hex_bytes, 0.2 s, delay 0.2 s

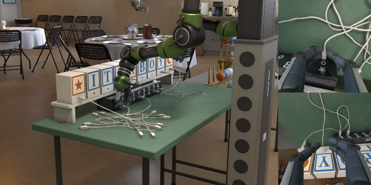R 231 336 2168, -22 97 13, -53 -1 -85, 22, tips 0 -20 146, 12 19 146, -12 19 147. L -75 493 1771, 3 99 15, -57 14 -81, 6, tips 0 12 144, 12 -10 146, -12 -13 146. Base. Camera 1328, 0 24 97, 100 1 0

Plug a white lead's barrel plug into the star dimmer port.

800800800800800800D458008008008008008008008008007C9804811800800800FFF800800800800800800800800800800800800
